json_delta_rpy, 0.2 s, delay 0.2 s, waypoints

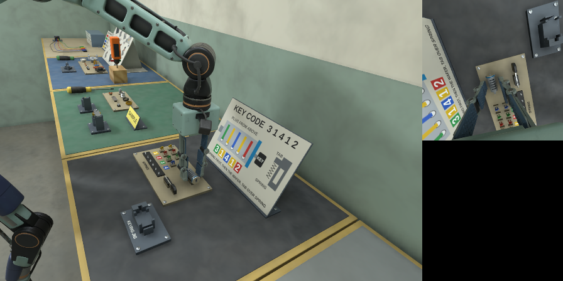R 698 2 43, -1 0 -100, -87 -49 1, 34. Camera 698 -536 437, 7 87 -49, 100 -3 9

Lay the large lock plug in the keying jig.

{"arm": {"position": {"x": 0.4, "y": -0.3, "z": -3.3}, "rotation": {"roll": 0.0, "pitch": -0.1, "yaw": 0.0}}}
